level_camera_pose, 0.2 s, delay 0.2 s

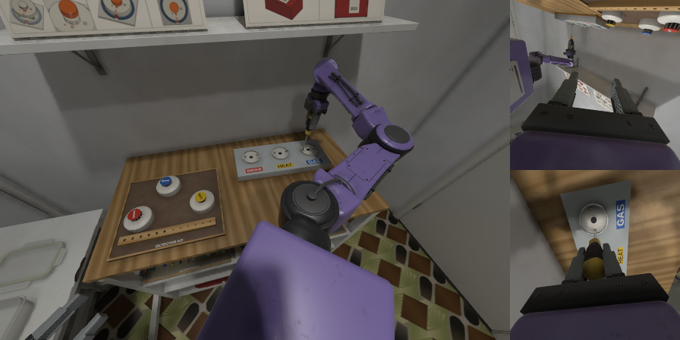R 249 437 653, 0 100 1, 21 1 -98, 30. L -344 453 11, 46 6 89, -89 1 46, 60. Base. Head -62 49. Camera 646, 0 75 66, 100 0 0
R562609413500600501521501402030 L414613253546506589411501546060 B500500500 E500500

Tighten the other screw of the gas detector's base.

R562610413500600500450500413020
